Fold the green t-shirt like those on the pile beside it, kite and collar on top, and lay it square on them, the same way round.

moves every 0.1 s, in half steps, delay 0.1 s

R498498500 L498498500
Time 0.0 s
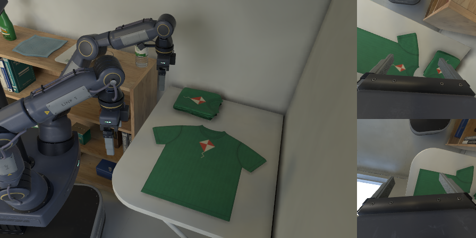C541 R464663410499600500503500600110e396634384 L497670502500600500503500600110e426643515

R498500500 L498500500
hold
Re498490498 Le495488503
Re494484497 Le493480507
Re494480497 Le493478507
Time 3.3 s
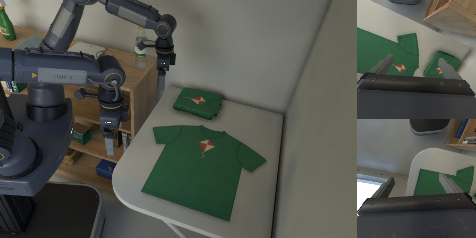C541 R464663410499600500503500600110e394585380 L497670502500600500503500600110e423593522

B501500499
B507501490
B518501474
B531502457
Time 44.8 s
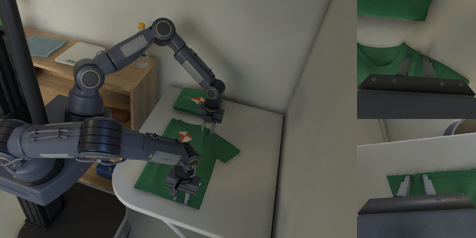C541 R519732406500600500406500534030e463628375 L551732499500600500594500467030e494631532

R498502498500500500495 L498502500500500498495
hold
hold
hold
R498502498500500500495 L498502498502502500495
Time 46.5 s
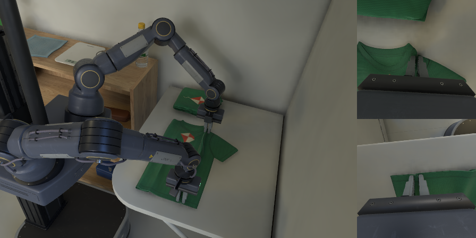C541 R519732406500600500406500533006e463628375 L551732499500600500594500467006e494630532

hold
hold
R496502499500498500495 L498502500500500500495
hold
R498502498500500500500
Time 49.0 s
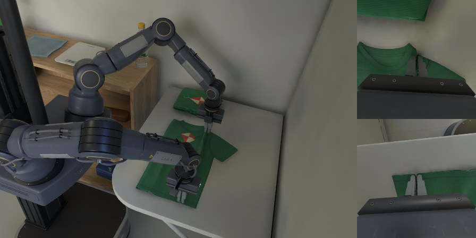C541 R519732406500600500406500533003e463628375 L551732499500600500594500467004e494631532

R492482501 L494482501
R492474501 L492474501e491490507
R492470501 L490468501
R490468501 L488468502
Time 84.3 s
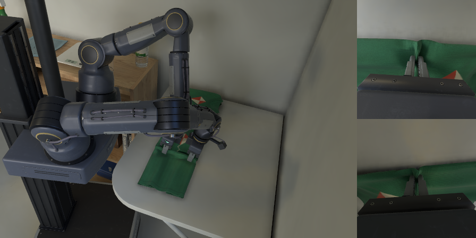C541 R529731455480598507466500406008e504627399 L503731464481598507533500594008e507608504

R498468500 L498468500
R498466502 L498466500
R498462502 L498464500
R496460500 L498460500e490482517
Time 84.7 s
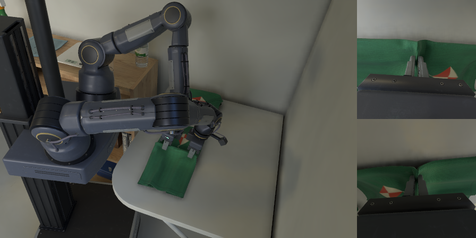C541 R529726455480598507466500406008e503623398 L503725464481598507533500594007e505604506

R498458500 L498458500e488480519
R498456500 L498456500e484478517
R498452500 L498454500
R498452500 L498452500
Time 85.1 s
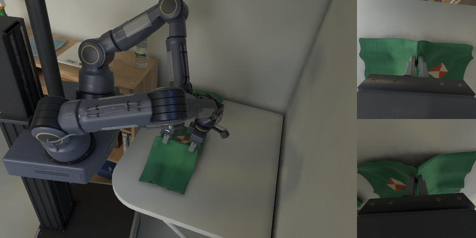C541 R529716455481598507466500406008e501617397 L503715464481598507533500594007e502598510

R498450500 L498450500
R498448500 L498450500
R498448500 L498448500
R498448500 L498448500
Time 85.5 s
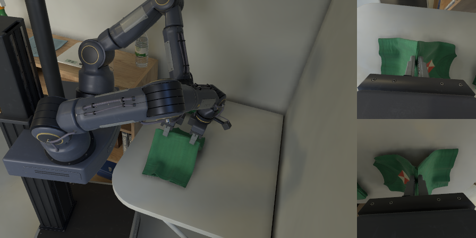C541 R529705455481598507466500406008e498611395 L503705464481598507533500594007e497592513

R498448500 L498450500
R498448500 L498450500
R498452500 L498452500
R498452500 L498450500
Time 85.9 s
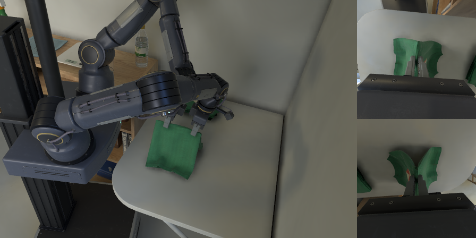C541 R529695455481598507466500406008e495605394 L503695464481598507533500594007e491586516

R498452500 L498452500
R498454500 L498456500e487490513
R500456500 L498456500
R498462500 L498460500
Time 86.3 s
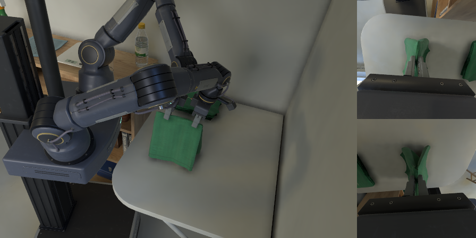C541 R529683455480598507466500406008e492601394 L503683464481598507533500594007e486582520

R498462500 L498462500
R498466502 L498466500
R498468500 L498470500
R498472500 L498472500
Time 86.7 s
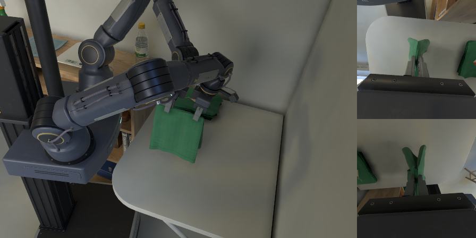C541 R529675455480598507466500406008e490598394 L503675464481598507533500594007e483579521

R498476500 L498476500
R498484500 L498486500
hold
hold
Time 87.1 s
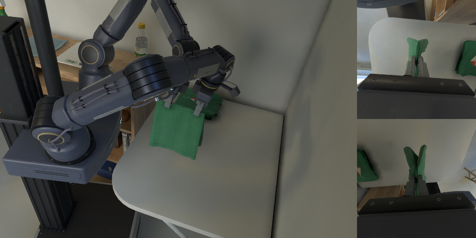C541 R529670455480598507466500406008e489596394 L503670464481598507533500594007e480578522

R498500500
hold
hold
hold
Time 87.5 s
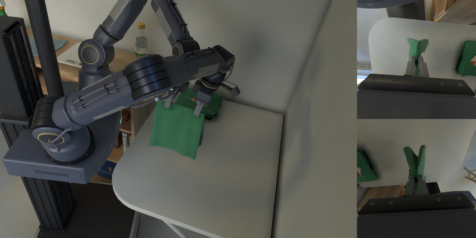C541 R529670455480598507466500406008e489596394 L503670464481598507533500594007e480578522

R498500502 L498500502
hold
hold
hold
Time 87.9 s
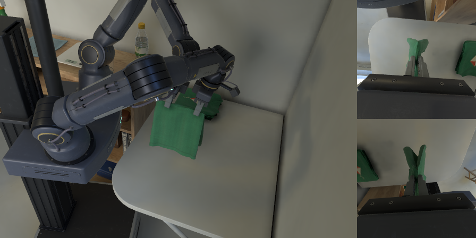C541 R529670455480598507466500406008e489596394 L503670464481598507533500594007e480578522

hold
hold
hold
hold
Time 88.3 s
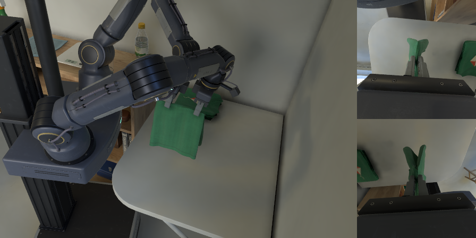C541 R529670455480598507466500406008e489596394 L503670464481598507533500594007e480578522

hold
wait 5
R502496504500504500500 L503498506502504500500
R505496507502508500500 L509496515502508500500
R509496509502510498500 L512496519502512500500
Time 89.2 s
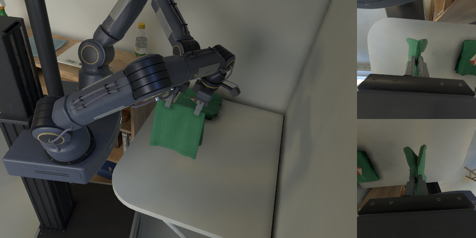C541 R529670456480598508464500407008e489596395 L504670465481598508535499594007e481578522

R511494511502512498500e508510503 L516494522502514498500
R513494513502514498500 L518494524502514498500
R513494511502516498500 L520494526502514498500
R515494513504516498500 L521494530504516498500
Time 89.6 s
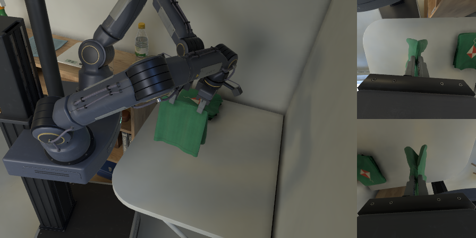C541 R532669458482598511456502410007e490597395 L508669470482598511545498590007e480578524

R517494516504518498500 L523494532504518498500
R516494518504520498500 L527494533504520498500
R516492520504520498500 L529494533504520498500
R518494520504520498500 L529494535504520498500
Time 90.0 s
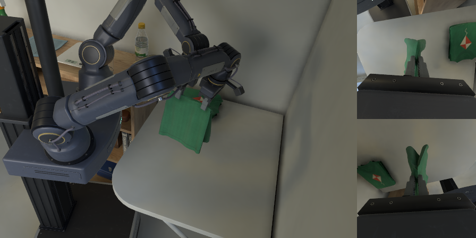C541 R536668462485598516443505418007e491598397 L514668478485598516557495582007e480579526

R520494520504522498500 L531494537506522499500
R520496522504522496500 L534496540506522497500
R520496524506522497500 L536496540506522497500
R520496524506524497500 L536496540506524497500
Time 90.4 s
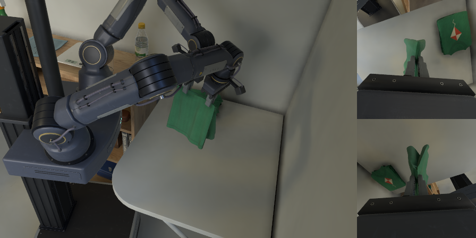C541 R541667467490597521431508428007e491598400 L521667486490597522569491572007e481579528

R522496524506524497500 L538496540506524497500e506510517
R522496526506524497500 L538498542507524495500
R521498528508524497500 L542498542507526495500
R521498528509524495500 L542496542507526495500
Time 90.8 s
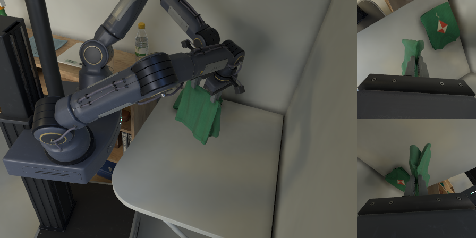C541 R546667473496596527419513443007e492599402 L530667495497596528581486557007e481581531

R521498528509526495500 L542498542507524495500
R521496530507526495500 L542498542507524493500
R521496532507524493500 L544498540507526493500
R523498532509524493500 L546496541507526493500
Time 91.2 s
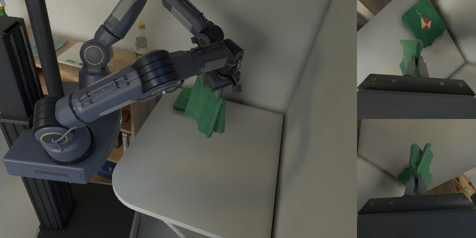C541 R552667480506594532410519460007e492599406 L540667505507595532590480540007e481582533

R521498532509524493500 L546498541507524493500
R521498532507526493500 L544498540507524493500
R521498534507526491500 L544498540509526491500
R519500534507524491500 L544498538507526491500
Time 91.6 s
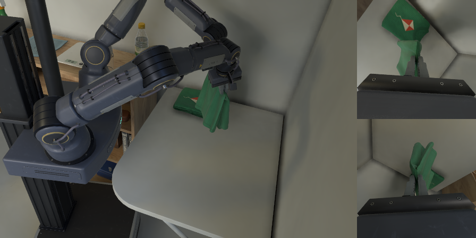C541 R557667487517592535406526479007e492599411 L551667514518592534594474521007e481583536

R519500532507524491500 L543500536507524491500
R521500532507524491500 L543500534507522491500
R519498534507522491500 L541500534505522490500
R517500534505520490500 L539500534505522490500
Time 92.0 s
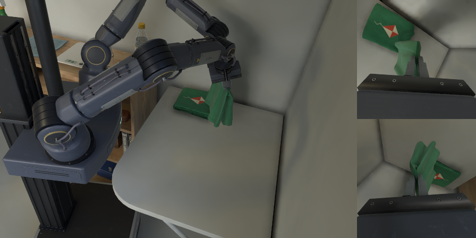C541 R562667495530589536405533498007e491598417 L561667522530589534594467502007e481584539

R517500532503518492500 L535498532505520490500
R515500532503518492500 L533500529503518492500
R515502532503516492500 L531502531503516494500
R513504529503516492500 L527502529503514494500e504516522
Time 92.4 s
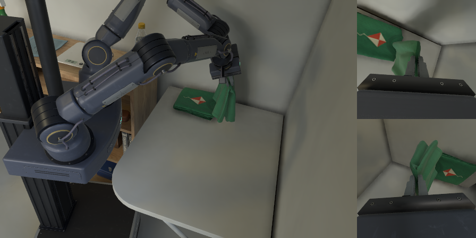C541 R565668501538586533408537510007e490599426 L568668529539586532592463489007e481585542

R513504529503514494500 L528504527501512492500e504516522
R511504529501512494500 L524506526501512492500
R510506525501512494500 L522506524501512494500
R508506523501510494500 L518504522500510496500
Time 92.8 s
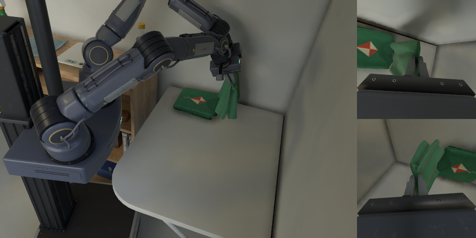C541 R569670509547584529412542521007e489602435 L575669536547584528588458479007e481588546

R508504523500508496500 L518504520500510496500
R508504521500508496500 L514504517500508496500
R506504519500508496500 L513504515500506496500
R505504515500506496500 L511504515500506496500
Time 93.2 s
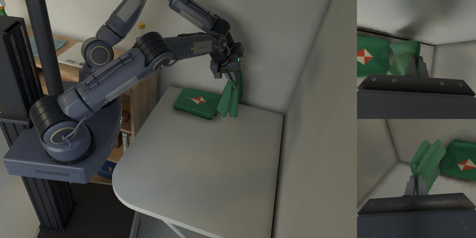C541 R571671515551582526415544527007e489606443 L580671541551583524585456473007e481590549

R505502513500504496500 L509504513
R501502506 L506500505500502498500
R498500502500502500500 L500498500
hold
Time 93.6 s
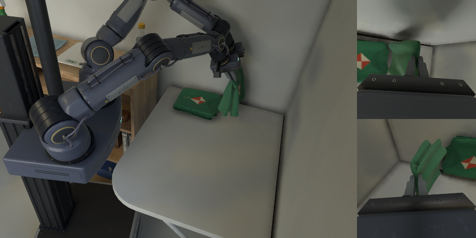C541 R573672517553581525416546530007e488609447 L582672543553582523584454470006e482592551

hold
hold
hold
R498496496 L498496498
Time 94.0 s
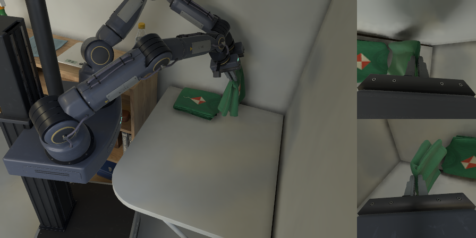C541 R573672517553581524416545530007e488609447 L582672543553582523584454470006e482592551

L498496496
R498496496
hold
hold
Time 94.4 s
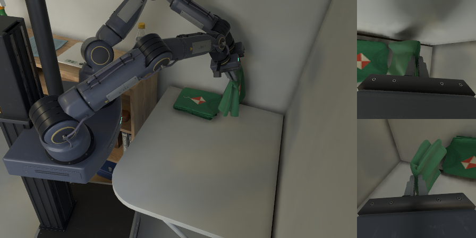C541 R573672517553581524416545530007e488609447 L582672543553582523584454470006e482592551

R496498498
hold
hold
hold
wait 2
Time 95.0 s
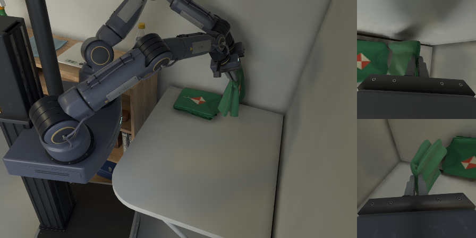C541 R573672517553581524416545530007e488609447 L582672543553582523584454470006e482592551

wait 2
R496504500 L496504500
R494512501 L494512501
R490518501 L490516503
R488518503 L488516503
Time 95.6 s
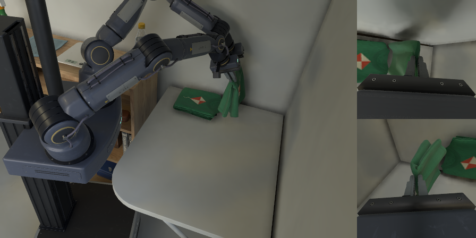C541 R572674517553582524416545530007e488609447 L581673543553582523584454470006e482592551

R485512505 L485514505
R481510506 L481510506
R475506510 L475506510
R467504511 L469504511
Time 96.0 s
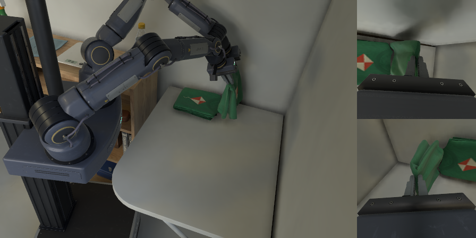C541 R570677518553581524416545530007e487609448 L579677544553582523584454470006e481592551

R463502510 L463504512
R463502512 L463504512
R463504512 L463506512
R463506512 L463506512
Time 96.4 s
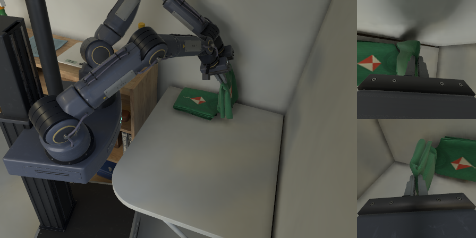C541 R562679522553581524416545530007e484605450 L571678547553582523584454470006e476588552

R463508510 L463506510
R465508511 L465506511
R469508509 L467508509
R469510509 L469512509
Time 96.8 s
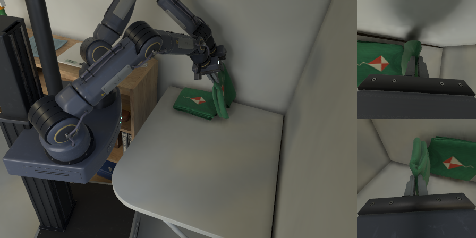C541 R555681525553581524416546530007e480602452 L564680550553582523584454470006e471585553

R471512507 L473512509
R475514508 L475512508e491502509
R477514506 L477512506
R480512504 L481512506
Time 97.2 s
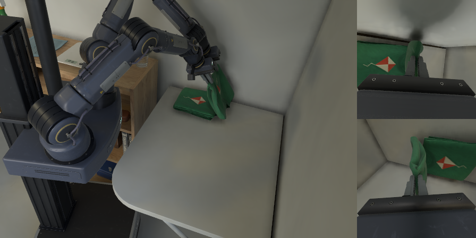C541 R549684527553581524416546530007e477601455 L558683553553582523584454470006e469584554

R483508504 L484510502
R486508503 L486508503
hold
R496500500 L496500500
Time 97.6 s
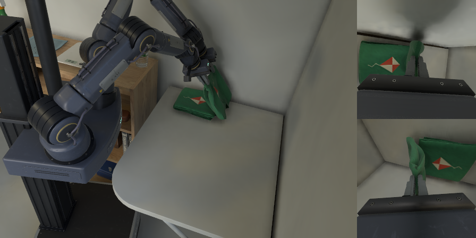C541 R546686528553581524416546530007e475601457 L555686554553582523584454470006e468584554

hold
hold
hold
hold
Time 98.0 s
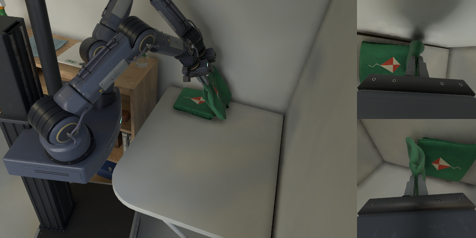C541 R546687528553581524416546530007e475601457 L555686554553582523584454470006e468584554

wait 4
Le505498494
Re509502495 Le508492483
Le510488475
R498498496 Le511488471
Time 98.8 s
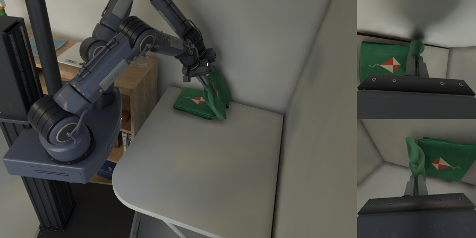C541 R546687528553581524416546530007e476601457 L555686554553582523584454470006e468583553

Le511488471
Le509490473
hold
hold
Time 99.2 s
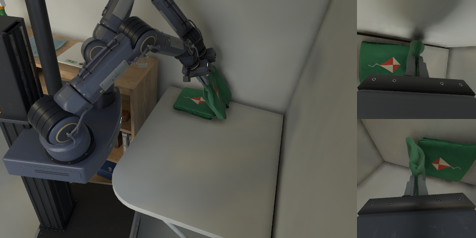C541 R546687528553581524416546530007e476601456 L555686554553582523584454470006e470580546

hold
hold
hold
R492504499 L492502499
R486508503502500502500 L486508503502500502500
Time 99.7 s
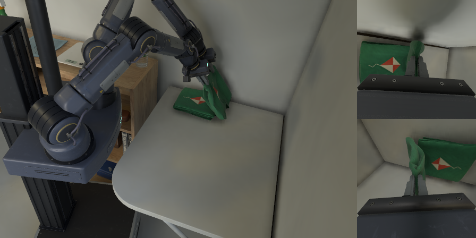C541 R546687528553581524416546530007e476601456 L554686554553582523584454470006e470580546

R482512504 L482512504
R480516504500500502500 L480516504500500502500
R475520506500500502500 L475520506502500502500
R473520507502500502500 L473522507502500502500
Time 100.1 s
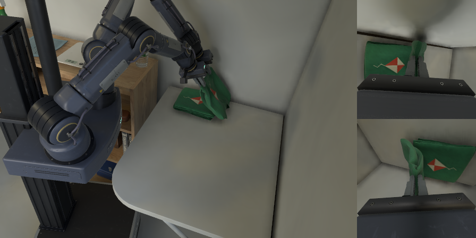C541 R542690529551582524415544530007e475602458 L551690555551583524585456470006e470581546

R473524507502500502500 L473522507502500504500
R473526507502500504500 L473526507
R469530509 L471530509502500502500
R469530509502500502500 L469532509502500504500
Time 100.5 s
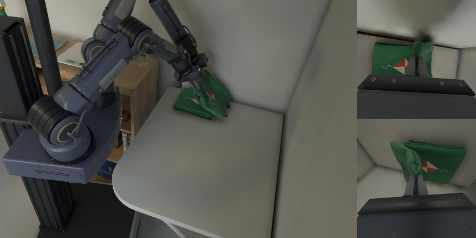C541 R536696532549583525414541531007e474603460 L545696558549583525586458470006e471582547

R471530509502500502500 L471530509
R471532509502500504500 L471530507500500502500
R473530507 L473530507500500502500
R473528505502500502500 L473530507502502502500
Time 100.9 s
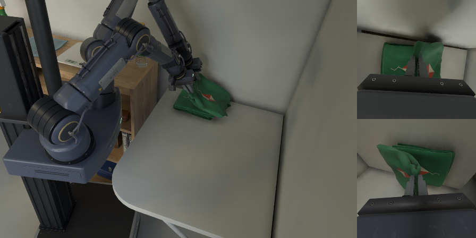C541 R530703534547584526413539531007e471605464 L539703560548584525587460470006e472585552

R475528508 L473526507502500502500
R477524508 L475524506
R477522506500500502500 L479522506500500502500
R480518504 L482520504
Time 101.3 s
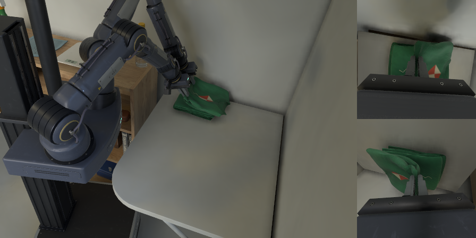C541 R525710536547584527413538531007e469608468 L534709562546585525587462469006e472589557

R484516502 L484516502
R488512501 L486510503
R492506499 L492504501502500500500
R494500499
